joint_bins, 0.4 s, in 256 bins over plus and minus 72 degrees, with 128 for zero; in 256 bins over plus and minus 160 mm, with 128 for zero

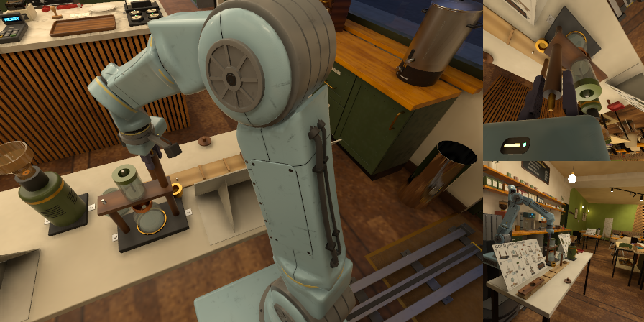R joints -18 16 14 106 -23 69 -39, 446 214 274, -1 0 -100, -80 60 1, 29. Torso joints 459. Base. Camera 13 154 697, 62 -26 -74, -38 -92 0

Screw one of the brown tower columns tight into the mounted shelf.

140 127 141 130 124 128 54 101 128 128 128 128
